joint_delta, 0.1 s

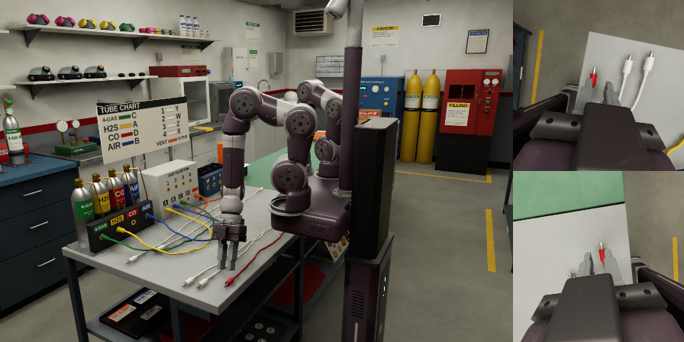R joints 22 -15 73 118 -105 25 170, 207 -347 48, -1 -44 -90, -100 -3 3, 23. L joints 23 -12 71 118 -88 26 155, 188 351 51, -14 42 -90, 99 4 -13, 23. Torso joints 748. Base. Camera -385 1137 623, 49 -83 -28, -86 -50 -2

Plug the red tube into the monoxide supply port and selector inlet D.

R499495511497495501506500 L507492515495488500506500 B500500500
